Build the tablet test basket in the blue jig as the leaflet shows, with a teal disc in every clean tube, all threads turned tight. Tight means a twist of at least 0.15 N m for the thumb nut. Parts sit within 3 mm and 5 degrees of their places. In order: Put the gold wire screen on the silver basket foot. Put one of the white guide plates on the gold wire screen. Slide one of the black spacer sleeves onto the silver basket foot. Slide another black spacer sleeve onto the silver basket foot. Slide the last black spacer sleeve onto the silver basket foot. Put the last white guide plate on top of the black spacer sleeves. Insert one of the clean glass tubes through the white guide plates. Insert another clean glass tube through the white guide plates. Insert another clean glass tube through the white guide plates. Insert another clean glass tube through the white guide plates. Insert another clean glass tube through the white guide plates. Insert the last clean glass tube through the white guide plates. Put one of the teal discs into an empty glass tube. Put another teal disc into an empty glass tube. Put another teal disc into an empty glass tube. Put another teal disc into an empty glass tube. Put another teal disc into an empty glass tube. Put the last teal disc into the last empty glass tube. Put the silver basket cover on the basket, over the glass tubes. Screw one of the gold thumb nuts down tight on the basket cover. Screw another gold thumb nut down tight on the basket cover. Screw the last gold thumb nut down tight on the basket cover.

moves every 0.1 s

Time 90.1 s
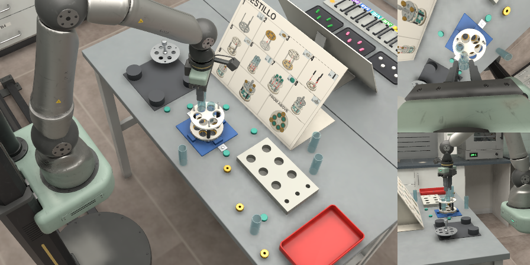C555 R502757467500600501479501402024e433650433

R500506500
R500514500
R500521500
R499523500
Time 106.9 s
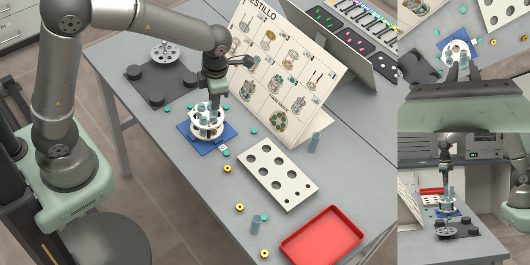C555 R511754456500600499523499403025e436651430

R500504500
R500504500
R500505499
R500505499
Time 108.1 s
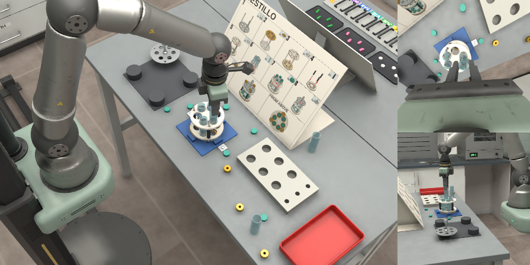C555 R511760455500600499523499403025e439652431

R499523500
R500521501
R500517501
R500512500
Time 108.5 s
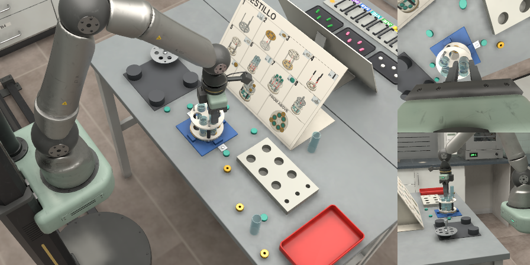C555 R511770456500600499523499403025e444654433

R500508500
hold
hold
R500500500
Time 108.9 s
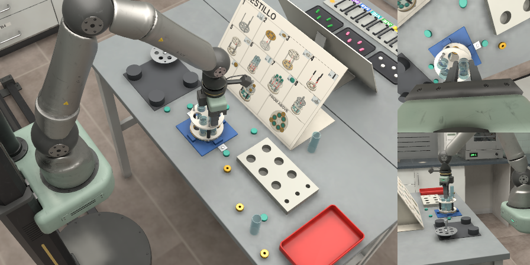C555 R511772456500600499523499403025e445655433

hold
R500500500500500500510
R500500500500500500506
hold
hold
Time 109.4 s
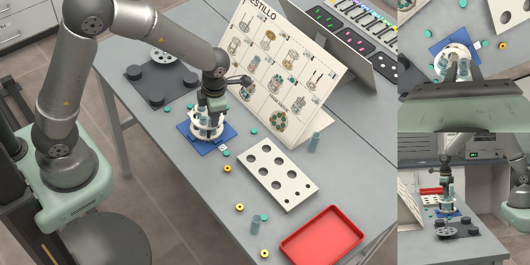C555 R511772456500600499523499403031e445655433

hold
hold
R500491500
R501480499
R503470497500497500500
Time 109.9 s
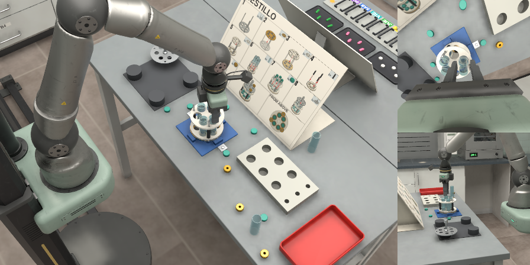C555 R511766455500600499524499403031e443653432

R508467494500494500500
R515475490500489500500
R521486486500484501513
R523493486500482501500
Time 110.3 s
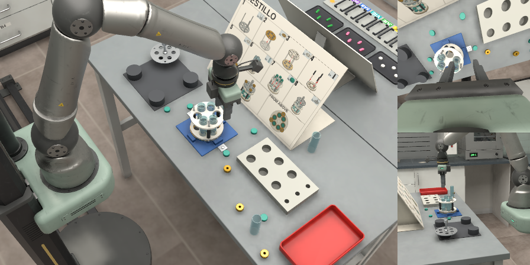C555 R518756451500600499542499409044e442653430

R523496487500482500500
R524497487500482500500
R524497488500482500500
R524497490500482499500
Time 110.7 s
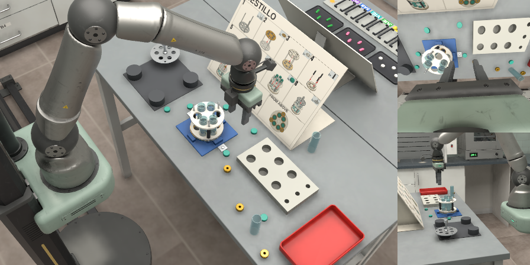C555 R529755445500600500566500425044e449655428

R523498491500482500500
R524499491500482500500
R525499492500482500500
R524499494500482500500
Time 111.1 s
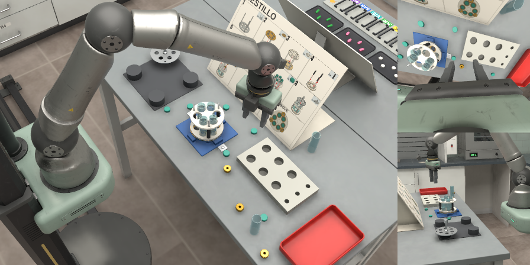C555 R540754442500600500584500446044e457659427

R524499495500482500500
R525499495500482499500
R525499496500482499500
R525500497500482500500
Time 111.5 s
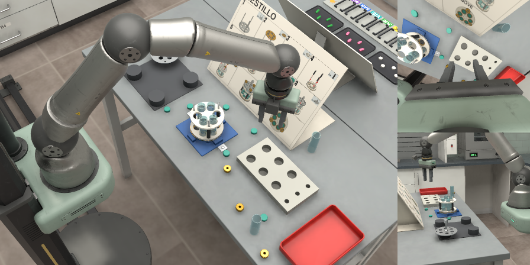C555 R551753440500600500596500472044e465665425

R525500499500482500500
R525500500500482500500
R525500500500482500500
R526501501500482500500
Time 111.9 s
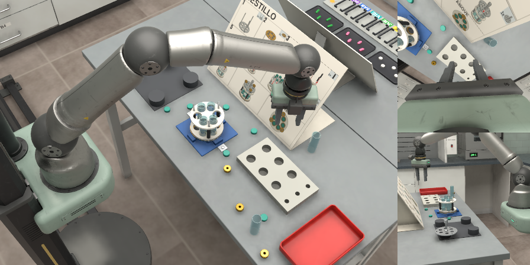C555 R562753440500600500600500500044e474672424

R526501502500482500500
R526502503501482500500
R526502504501483499500
R526503505500483499500
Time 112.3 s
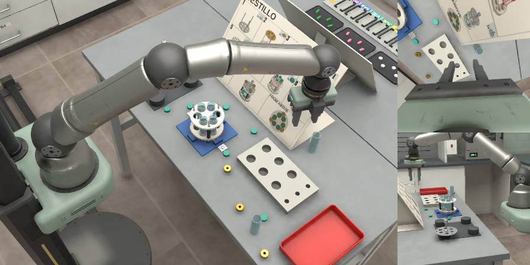C555 R574754441500600500596500527044e484683424

R526504507500482500500
R527508507500482500500
R525513507500483499500
R516527506500489499500
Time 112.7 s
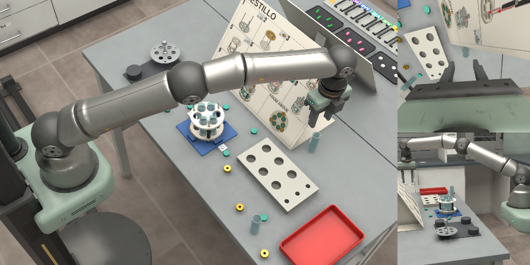C555 R584759444500600500586500551044e495700427

R507539503500495500500
R502534500
R501522500
R500510500
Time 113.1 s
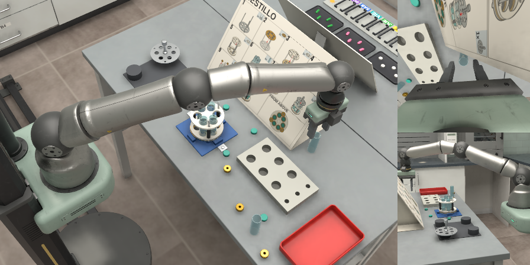C555 R585772445499600500585500553044e497706427

hold
hold
R500500500
hold
R500503500
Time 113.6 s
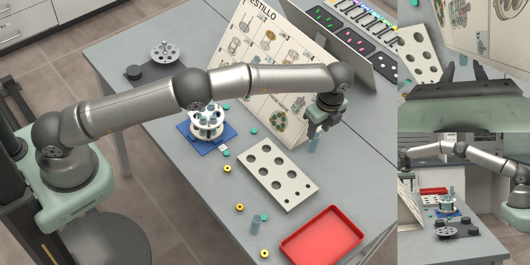C555 R585772445500600500585500553044e497706427

R500507499
R500510499
R499511499
R500508500
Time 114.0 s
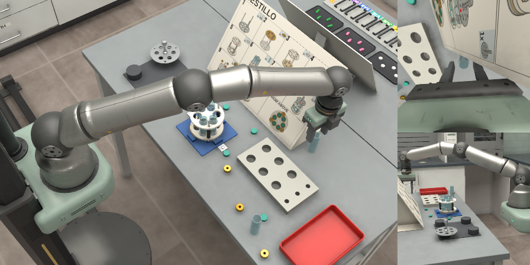C555 R585776444500600500585500553044e497706427

hold
hold
R500500500500500500475
R500500500
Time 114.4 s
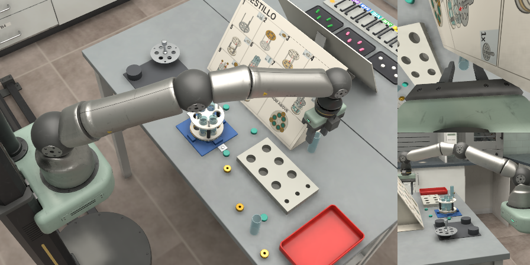C555 R585777444500600500585500553035e498707427

hold
hold
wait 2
R500491500
R500481500
